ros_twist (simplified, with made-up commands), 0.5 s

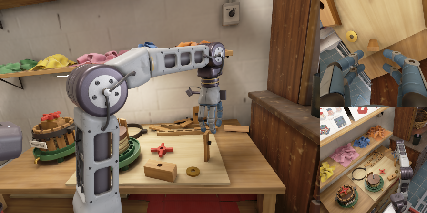R 586 -324 163, 0 0 -100, 90 -43 1, 42, tips 18 -29 146, 18 29 147, -18 29 146, -18 -29 146. Base. Camera -54 -240 458, 94 14 -31, 11 -99 -11

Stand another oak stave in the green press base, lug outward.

twist: {linear: {x: 0.000, y: 0.004, z: -0.050}, angular: {x: 0.02, y: 0.00, z: 0.02}}
gripper: {position: 0.042}
thumb: {thumb_x: 0.000, thumb_y: 0.000, thumb_z: 0.000}
index: {index_x: 0.000, index_y: 0.000, index_z: 0.000}
middle: {middle_x: 0.000, middle_y: 0.000, middle_z: 0.000}
ring: {ring_x: 0.000, ring_y: 0.000, ring_z: 0.000}
cmd_vel: {linear: {x: 0.000, y: 0.000}, angular: {z: 0.000}}
